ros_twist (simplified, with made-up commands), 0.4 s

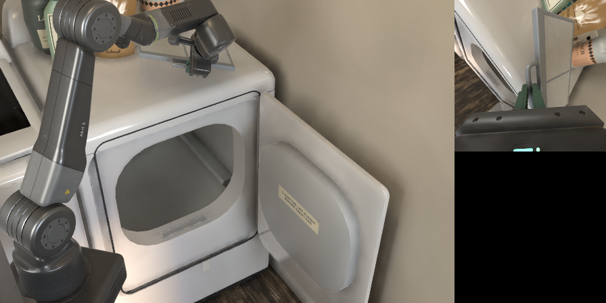R 661 -155 1089, 48 49 -73, 77 16 61, 9. Camera -696 -630 1933, 75 21 -63, 25 -97 -2

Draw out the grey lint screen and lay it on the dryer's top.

twist: {linear: {x: 0.166, y: 0.160, z: -0.115}, angular: {x: -0.56, y: -0.13, z: 0.59}}
gripper: {position: 0.000}
